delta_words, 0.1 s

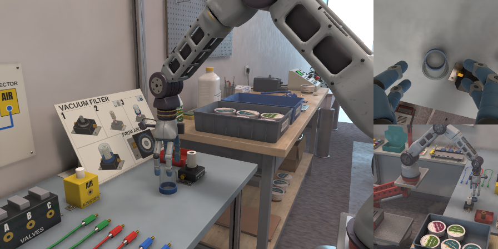R -62 361 823, -1 100 0, 17 0 99, 92, tips 18 -54 147, 18 54 147, -18 54 146, -18 -53 146. Camera 451, 0 27 96, 100 1 0

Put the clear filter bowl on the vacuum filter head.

R down 6 tipaway 0 close 4t500506500i500499500m500498500r500503500
